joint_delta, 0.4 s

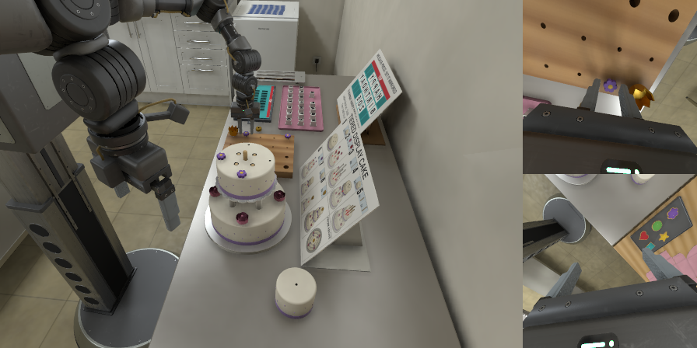R joints 130 42 -119 126 -73 23 -75, 432 -291 1213, 0 0 -100, 91 -42 0, 110. L joints 78 58 -122 95 -48 -9 42, 421 462 859, 0 0 -100, -99 -12 0, 34. Torso joints 880. Base. Camera 670 -595 1579, -13 74 -66, 98 17 0

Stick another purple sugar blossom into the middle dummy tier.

L490495501492508499497500 B500500500
